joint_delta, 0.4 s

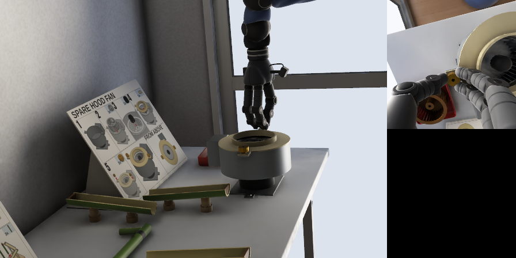R joints 125 50 -121 103 -82 20 55, 746 -390 952, -1 0 -100, 12 99 0, 12, tips 0 -18 176, 15 16 177, -15 17 177. Torso joints 540. Base. Camera 38 1237 1412, 48 -84 -26, -87 -48 -9

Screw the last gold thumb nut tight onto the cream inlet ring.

R499503502504501497935488t500511496i500491497m500490496 T501 B500500500
